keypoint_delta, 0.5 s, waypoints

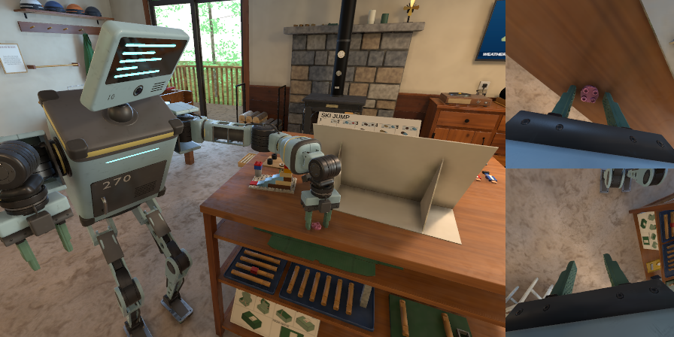R -426 390 405, 0 100 0, 55 -1 83, 50. L 210 528 679, 0 100 1, 99 0 16, 50. Base. Camera 540, 0 43 90, 100 0 0

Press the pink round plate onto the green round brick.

R500500500 L500497500457499493543499507
